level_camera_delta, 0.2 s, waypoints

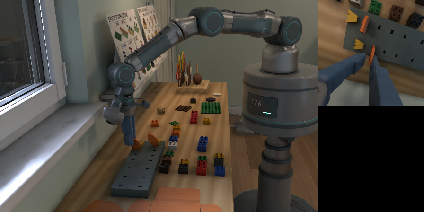R -126 506 1145, 4 100 0, -16 0 -99, 15. Base. Camera 569, -1 31 95, 100 4 0

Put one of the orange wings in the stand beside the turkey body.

R500501499500501500485 B500500500
